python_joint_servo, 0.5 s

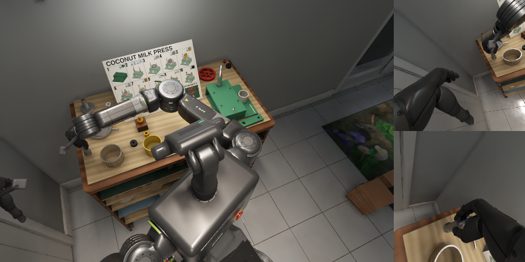R joints 98 -1 -87 75 61 -77 66, 536 135 137, 0 0 -100, 97 24 0, 14, tips 15 32 124, 24 61 125, 7 61 125, -10 40 58, -21 40 53. L joints 125 80 -77 112 97 -95 25, 372 368 320, 0 0 -100, -98 18 0, 96, tips 15 12 123, 21 -106 124, 4 -106 125, -13 -107 122, -28 -104 102. Torso joints 292. Base. Camera -125 184 977, 37 -41 -83, -73 -68 1
right.servo_j([1.703, -0.022, -1.527, 1.314, 1.063, -1.346, 1.151])
right.gripper.move(0.014)
right.move_thumb(0.015, 0.032, 0.124)
right.move_index(0.024, 0.061, 0.125)
right.move_middle(0.007, 0.061, 0.125)
right.move_ring(-0.010, 0.040, 0.058)
right.move_little(-0.021, 0.040, 0.053)
left.servo_j([2.174, 1.391, -1.351, 1.958, 1.701, -1.656, 0.432])
left.gripper.move(0.096)
left.move_thumb(0.015, 0.012, 0.123)
left.move_index(0.021, -0.106, 0.124)
left.move_middle(0.004, -0.106, 0.125)
left.move_ring(-0.013, -0.107, 0.122)
left.move_little(-0.028, -0.104, 0.102)
torso.move(0.292)
base.move(0.000, 0.000, 0.000)

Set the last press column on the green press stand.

right.servo_j([1.687, 0.144, -1.451, 1.422, 1.257, -1.174, 0.627])
right.gripper.move(0.000)
right.move_thumb(0.017, 0.051, 0.118)
right.move_index(0.022, 0.052, 0.122)
right.move_middle(0.006, 0.051, 0.121)
right.move_ring(-0.010, 0.041, 0.057)
right.move_little(-0.021, 0.040, 0.052)
left.servo_j([2.169, 1.396, -1.354, 1.962, 1.698, -1.650, 0.431])
torso.move(0.294)
